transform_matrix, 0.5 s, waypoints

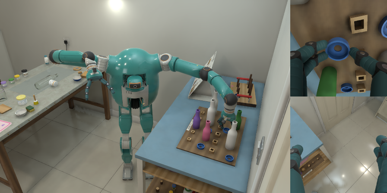R 532 -200 349, 72 27 -64, 35 -94 0, 126, tips 0 -75 146, 12 74 147, -12 74 147. L 533 559 56, -8 8 -99, -70 -71 0, 37, tips 0 27 145, 12 -27 147, -12 -26 146. Base. Camera 1725 -22 1037, -86 5 -51, 7 100 -1
right matrix: 0.603 0.353 0.716 0.532 0.230 -0.936 0.268 -0.200 0.764 0.003 -0.645 0.349; gripper: 0.126; thumb: 0.000 -0.075 0.146; index: 0.012 0.074 0.147; middle: -0.012 0.074 0.147
left matrix: 0.708 -0.702 -0.085 0.533 -0.697 -0.713 0.084 0.559 -0.119 0.000 -0.993 0.056; gripper: 0.037; thumb: 0.000 0.027 0.145; index: 0.012 -0.027 0.147; middle: -0.012 -0.026 0.146
base: 0.000 0.000 0.000

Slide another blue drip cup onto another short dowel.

right matrix: 0.603 0.353 0.716 0.532 0.230 -0.936 0.268 -0.201 0.764 0.003 -0.645 0.348
left matrix: 0.953 -0.290 -0.092 0.518 -0.282 -0.955 0.090 0.568 -0.114 -0.060 -0.992 0.154; gripper: 0.022; thumb: 0.000 0.021 0.144; index: 0.012 -0.022 0.146; middle: -0.012 -0.022 0.146
